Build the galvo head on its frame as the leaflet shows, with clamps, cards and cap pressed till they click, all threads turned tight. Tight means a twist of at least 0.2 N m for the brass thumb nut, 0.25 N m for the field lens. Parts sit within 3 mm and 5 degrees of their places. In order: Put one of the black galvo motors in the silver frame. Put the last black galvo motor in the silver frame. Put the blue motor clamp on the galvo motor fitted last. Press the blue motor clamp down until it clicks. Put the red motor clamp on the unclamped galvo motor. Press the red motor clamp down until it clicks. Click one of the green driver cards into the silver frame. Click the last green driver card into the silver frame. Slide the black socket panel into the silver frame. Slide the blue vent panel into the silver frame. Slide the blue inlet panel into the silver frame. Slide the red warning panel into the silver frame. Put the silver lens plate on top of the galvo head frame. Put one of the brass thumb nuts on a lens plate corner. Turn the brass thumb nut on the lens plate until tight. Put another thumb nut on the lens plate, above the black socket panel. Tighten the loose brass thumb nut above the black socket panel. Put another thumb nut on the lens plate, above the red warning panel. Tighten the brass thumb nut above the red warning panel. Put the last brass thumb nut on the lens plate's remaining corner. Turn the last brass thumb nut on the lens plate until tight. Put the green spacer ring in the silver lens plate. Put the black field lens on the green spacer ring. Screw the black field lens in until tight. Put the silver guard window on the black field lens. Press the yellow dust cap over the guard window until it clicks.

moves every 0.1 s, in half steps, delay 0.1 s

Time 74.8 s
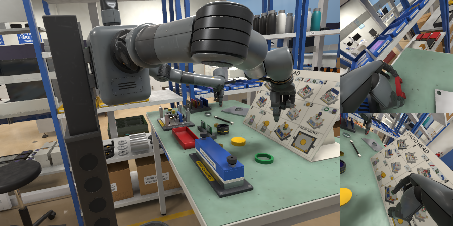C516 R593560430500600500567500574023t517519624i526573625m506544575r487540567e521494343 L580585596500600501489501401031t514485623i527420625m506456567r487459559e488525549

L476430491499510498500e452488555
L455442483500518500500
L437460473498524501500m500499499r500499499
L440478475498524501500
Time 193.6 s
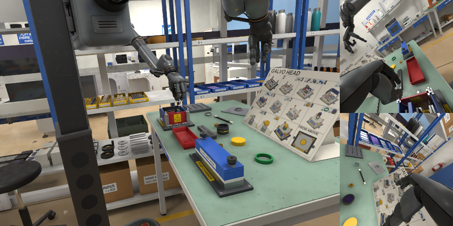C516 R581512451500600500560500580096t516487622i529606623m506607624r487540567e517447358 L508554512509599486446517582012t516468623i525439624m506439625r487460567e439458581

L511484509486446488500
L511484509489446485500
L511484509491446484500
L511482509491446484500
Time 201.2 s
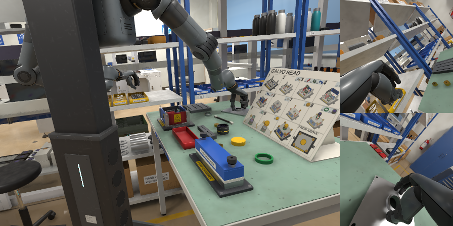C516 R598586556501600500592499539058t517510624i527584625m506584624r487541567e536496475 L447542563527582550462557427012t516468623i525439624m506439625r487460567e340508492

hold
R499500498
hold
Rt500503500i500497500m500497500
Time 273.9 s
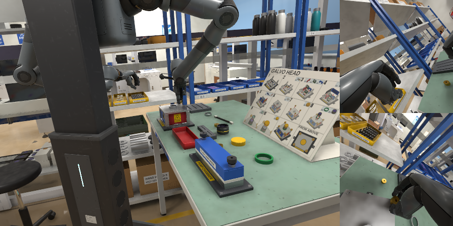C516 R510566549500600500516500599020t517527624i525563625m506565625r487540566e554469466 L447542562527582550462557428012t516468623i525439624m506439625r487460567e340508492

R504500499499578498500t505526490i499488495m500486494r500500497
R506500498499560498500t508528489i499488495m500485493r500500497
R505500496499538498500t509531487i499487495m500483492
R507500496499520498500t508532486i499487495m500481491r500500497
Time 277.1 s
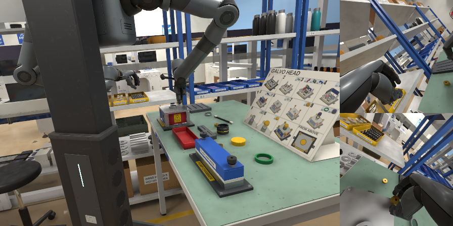C516 R510566548500600500505500600026t516525623i525568625m506568624r487540563e555467467 L447542562527582550461557428012t516468623i525439624m506439625r487460567e340508492

R501498502500490500500i500501500r500500503
R500498500500498500500
hold
Rt500502500i500497500m500498500
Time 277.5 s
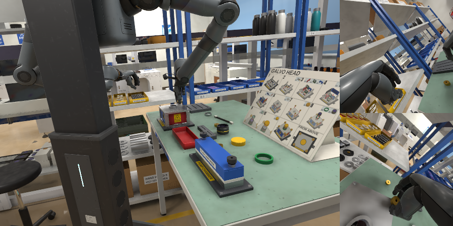C516 R510566548500600500496500600027t517525623i525569625m506569624r487540566e556465466 L447542562527582550462557428012t516468623i525439624m506439625r487460567e340508492

R500500500500504500500t500504500i499495500m500495500
R500500500500506500500i499495500
R498500501500506500500t500503500i500495500m500495500
R501500502500508500500t501508498i500495498m500496498
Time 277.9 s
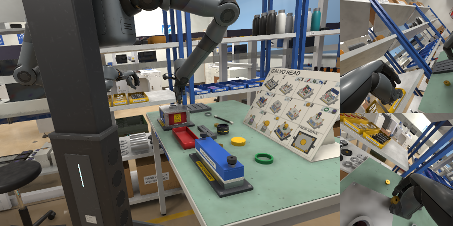C516 R510566548500600500499500600020t516528623i525564625m506565625r487540566e555466466 L447542562527582550462557428012t516468623i525439624m506439625r487460567e340508492

R500500500500516500500t504529489i499486495m500487494r500500498
R502500499500528500500t507545476i498478490m500479489r500500497
R502498499500550500500t508547472i498476489m500477487e492524507
R503498501500570500500t507545474i498475489m500476487r500500497
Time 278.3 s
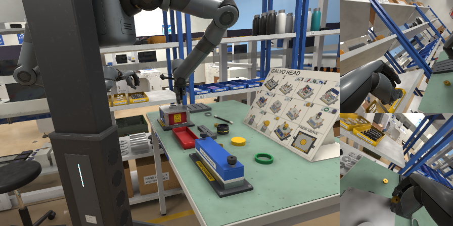C516 R510566548500600500515500599015t517531622i525562624m506564624r487540564e555468466 L447542562527582550462557428012t516468623i525439624m506439625r487460567e340508492

R504498501500580500500t506539479i498478491m500478489r500500497
R506498498499580498500t505534484i499482493m500481491e476546524
R505498496499560498500t505528489i499487495m500486494r500500497
R505498496499538498500t504525491i499488496m500487495
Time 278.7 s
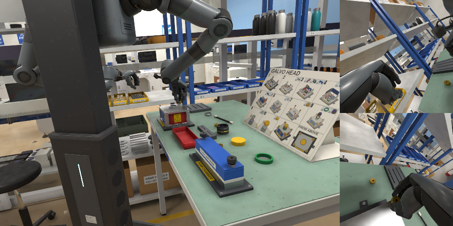C516 R510566549499600501565500576015t516531622i525561624m506564624r487540561e551477470 L446542563527582550462557427012t516468623i525439624m506439625r487460567e340508491

R507498496499520498500t504524491r500501497
Rt503522492i499489496m500488495
Rt503520494i499490497m500489496r500501498
Rr500501498
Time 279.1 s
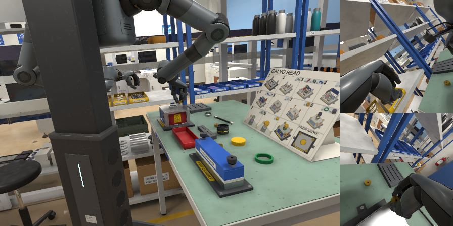C516 R510566549500600501575500567015t517531623i525562624m506564624r487541558e549480471 L446542563527582550462557427012t516468623i525439624m506439625r487460567e340508491

R505500494498500501500t502522492i499489496m500488495
R505500494498512501500t502522492r500501499
R505500494499526498500t502520493i499489496m500489495
R505500494499548498500t502521492
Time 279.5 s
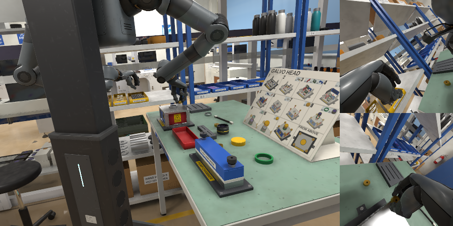C516 R510566549499600501579500562016t517531623i525562624m506564624r486542556e548481472 L447542563527582550462557427012t516468623i525439624m506439625r487460567e340508492

R505500494500564500500t502523492i499488496m500488495e469538522
R504500492497558499500t502523491m500487494
R503500491497540499500t505525491m500486494
R501500491497520499500t506524491
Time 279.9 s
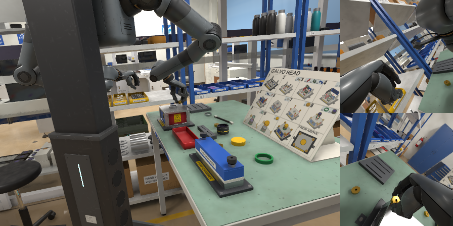C516 R510566549500600501596500527015t514531623i525562624m506564624r486543556e543488476 L447542563527582550462557427012t516468623i525439624m506439625r487460567e340508492

L501498496
R503500491500502500500
Rt508522492i499489496m500488495
hold
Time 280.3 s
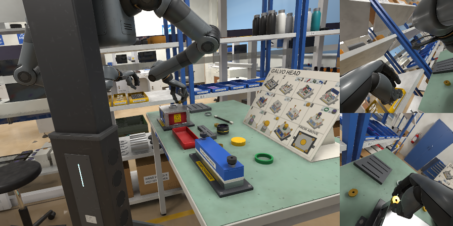C516 R510566549500600501598500521015t513531623i525562624m506563624r486543556e541490476 L447542563527582550462557427012t516468623i525439624m506439625r487460567e340508492

Rt506517495i499492498m500491497
R501498491t502506499i500497499m500497499
Rt499500500i500501500m500501500
R502498493t499499500m500501500
R502496493t500499500i500501500m500502500
R501490496t500498499i500500499m500503500
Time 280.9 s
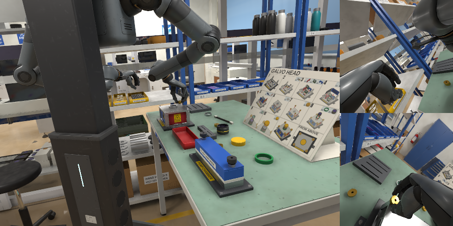C516 R511566548500600501598500521019t513529623i525565625m506564625r486543556e541490476 L447542563527582550462557427012t516468623i525439624m506439625r487460567e340508492

R500480500t500495500i500504500m500506500r500499502
R499466503t502493500i501508499m500506500r500499505
R501458502t503495500i501507500m500505500r500498507e511482503
R498472501t503497500i500503500r500498506
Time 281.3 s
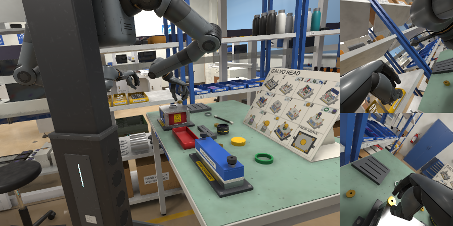C516 R511561548500600501598500521028t514524623i525569625m506570625r487542558e542488475 L447542562527582550461557428012t516468623i525439624m506439625r487460567e340508492

R498490501r500499505
R500498500r500500504
hold
R502502506500498500500t500497500i500503500m500503500 L498500501
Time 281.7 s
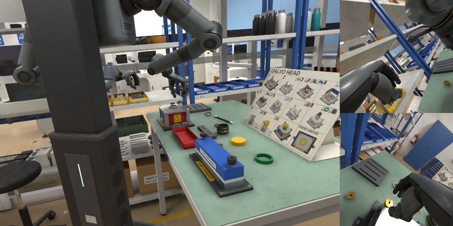C516 R511558548500600501598500521034t516521623i526572625m506572625r487540565e543487476 L447542562527582550462557428012t516468623i525439624m506439625r487460567e340508492

R506510527500492500500 L489504499498496501500
R508518554498486501500 L476508497494492502500
R501530571 L455516497491486505500
R490540576499500498500 L434522495487478506500
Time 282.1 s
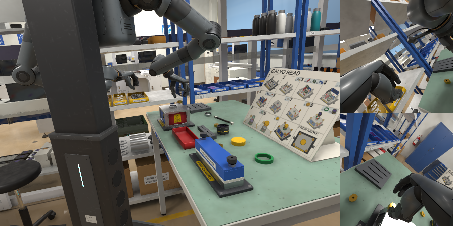C516 R512559552500600501597500525039t516519623i526574625m506575625r487540567e542487479 L445543562526583550463556426012t516468623i525439624m506439625r487460567e339508490

R472550572499518498500e435530568 L415528495483472507500e474482464
R457556564500532500500 L406532494481470508500e472478465
R451560557502540499500 L401534493481468506500e474476462
R454558548502540499500 L401532493480468504500e476474463
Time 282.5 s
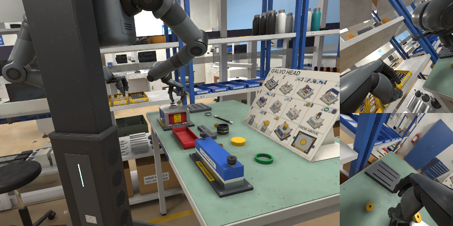C516 R507570569500600499599500515040t516519623i526575625m506575625r487540567e528493493 L427549560512589543476545414012t516468623i525439624m506439625r487460567e333504483

R473536527502524499500 L404532494480468504500e477474465
R490512509502508499500 L404532494480468504500e480476469
L405532492480468502500e480476470
L407532491481468500500e482474474
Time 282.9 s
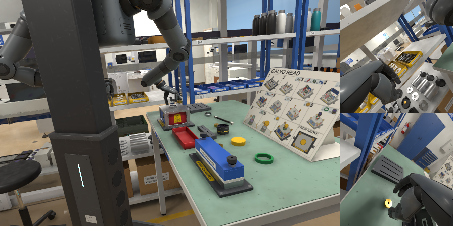C516 R500578576500600500600500497040t516518623i526575625m506575625r487540567e513497501 L405556559502595531497531405012t516468623i525439624m506439625r487460567e328498475

L404534494481468500500
L402534495481468500500
L402534495480468498500
L402534495480468496500e481474487
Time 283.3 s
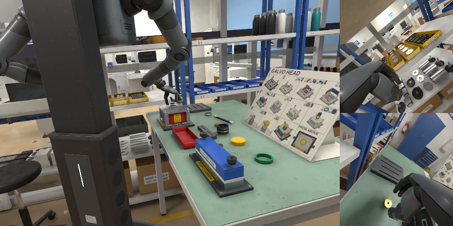C516 R501578575500600500600500497040t516518623i526575625m506575625r487540567e513497501 L384564557497599517520517403012t516468623i525439624m506439625r487460567e324493470

L410530494482472495500e481474493
L421526495484476496500e487480493
L443518497489482497500e492486494
L464510499493488498500e495492497
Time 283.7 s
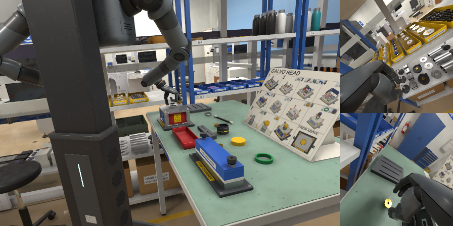C516 R501578575500600500600500497040t516518623i526575625m506575625r487540567e513497501 L365570555499600503540503409012t516468623i525439624m506439625r487460567e321487467

L483506499e497498499
L496502499
hold
hold
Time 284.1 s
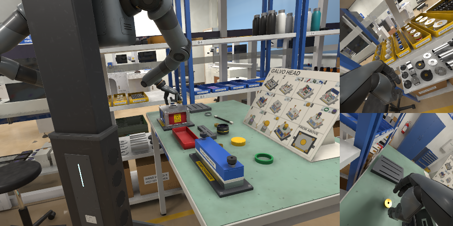C516 R501578575500600500600500497040t516518623i526575625m506575625r487540567e514497501 L360572554500600500545500411012t516468623i525439624m506439625r487460567e320486467

R503516501
R504534505500502500500
R503540503
R503536501
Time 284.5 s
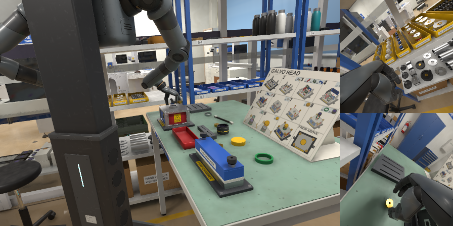C516 R501582576500600500600500496040t516518623i526575625m506575625r487540567e511498501 L360572554500600500545500411012t516468623i525439624m506439625r487460567e320486467

R500528500
R500518500
R500508500
hold
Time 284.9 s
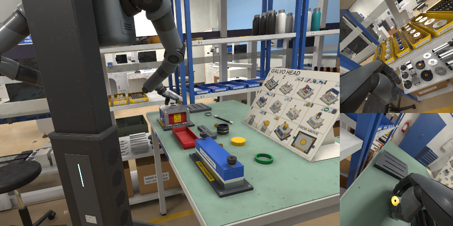C516 R501588576500600500600500496040t516518623i526575625m506575625r487540567e507499502 L360572554500600500545500411012t516468623i525439624m506439625r487460567e320486467

hold
hold
Rt500505500i500495500m500495500
hold
Ri500495500m500495500
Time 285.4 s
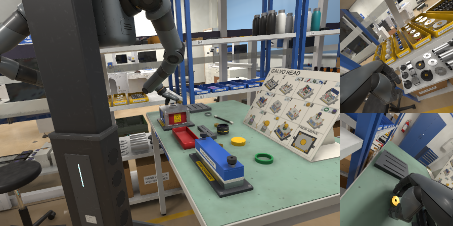C516 R501588576500600500600500496035t516520623i526573625m506573625r487540567e506499502 L360572554500600500545500411012t516468623i525439624m506439625r487460567e320486467

Rt500504500i500495500m500495500
Ri500495500m500495500
Rt500503500i500495500m500495500
Rt500503500i500495500m500495500
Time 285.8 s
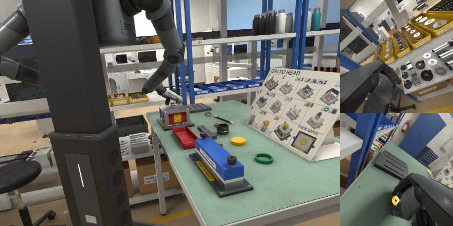C516 R501588576500600500600500496025t516525623i525566625m506566625r487540567e506499502 L360572554500600500545500411012t516468623i525439624m506439625r487460567e320486467

Rt500503500i500495500m500495500
Rt500504500i500495500m500495500
Rt501500500i500499500m500499500
Rt501507499i500497499m500497499r500500499
